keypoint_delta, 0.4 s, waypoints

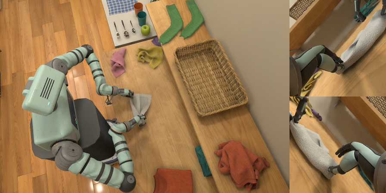R -74 1276 359, 33 92 21, 78 -40 49, 43, tips 12 12 104, 18 67 105, 3 67 105. L -136 1295 533, 46 89 3, -88 47 -5, 0, tips 13 -30 105, 18 -42 105, 3 -41 105. Base. Camera 2130, -3 93 38, 100 4 0

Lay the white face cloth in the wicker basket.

R556443492451503462445530497t500499500i500501500m500500500 L500500500t503474488i497519491m501509495 B500500500
